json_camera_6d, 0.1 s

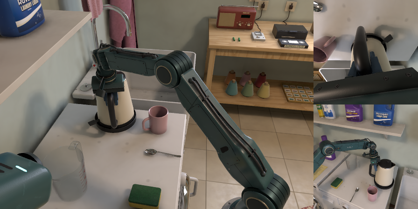R -173 -10 1003, 0 67 74, -99 8 -7, 24. Camera 1604, -1 -79 -61
{"arm": {"position": [-0.173, -0.010, 1.003], "rotation": [0.105, 0.739, -0.665, -0.994, 0.081, -0.066], "gripper": 0.024}}

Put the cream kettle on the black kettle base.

{"arm": {"position": [-0.173, -0.008, 1.003], "rotation": [0.104, 0.748, -0.656, -0.995, 0.079, -0.068], "gripper": 0.000}}
